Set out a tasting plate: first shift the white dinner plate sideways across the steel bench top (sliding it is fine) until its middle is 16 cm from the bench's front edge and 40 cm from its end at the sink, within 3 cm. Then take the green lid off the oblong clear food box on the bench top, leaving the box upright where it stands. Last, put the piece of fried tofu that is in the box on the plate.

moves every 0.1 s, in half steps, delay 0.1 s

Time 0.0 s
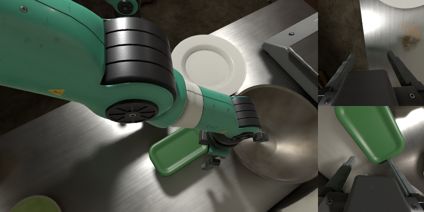C565 R537652287500600500514500599080e494547282 L484652358500600500553500415080e444544359

hold
R500494500e500494500 L500494500e500494500
R500484500e500484500 L500484500e500484500
R500472500e500472500 L500472500e500472500
R500470500e500470500 L500470500e500470500
Re500478500 Le500480500
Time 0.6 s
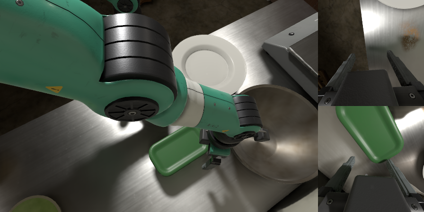C565 R537650287500600500514500599080e494546282 L484650358500600500553500415080e444542359

hold
hold
hold
hold
hold
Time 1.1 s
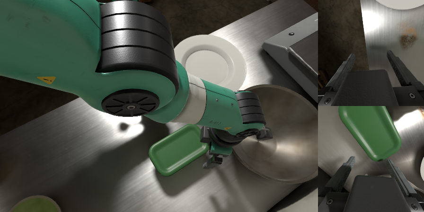C565 R537647287500600500514500599080e494543282 L484647358500600500553500415080e444540359

R503500510502500498500 L504502500500500498460e486516500
R507502523503502496500e489512507 L508504501500502496460e474530501
R517506554509506489500e478520519 L512510501501506492460e472532499
R523506588514512482500 L518514502503510488460e478526499
R524502620521518477500 L522516501502514482460e470532500
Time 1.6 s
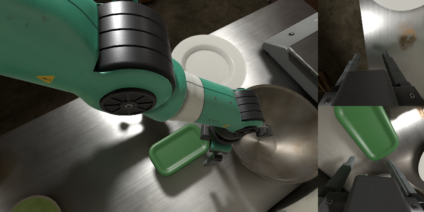C565 R538648290502600502515498599080e493544283 L485648358501600500552499415049e441543359

R521494639527524477500 L526516501503518477466e454546499
R511486644532530480500 L526512501503522475500e442554501
R502480639534534484500 L524508501503524475500
R491480624537536492500 L526504501503524475500
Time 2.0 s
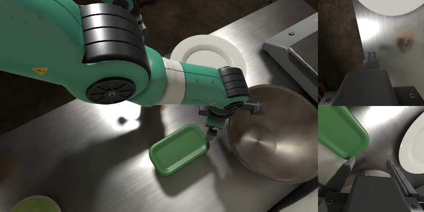C565 R542647308515598512525484596080e486550288 L488650359512599501545496411000e436549359

R479484607538538497500 L524502501505526477500
R466490587537538506500 L524498501505526477500
R456494570537538510500 L524496501505526477500
R446498555536536514500 L524494501506526479500
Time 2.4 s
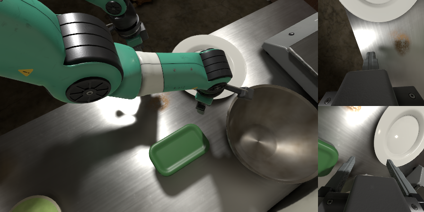C565 R540645326522594527542466584080e477556291 L492651359524597501532493405000e429554359

R440502541536536516500 L522492499506528479500
R435504532534536518500 L522490499506528479500
R432504524533536520500 L522490499506528479500
R428504519533534522500 L522488499506528479500
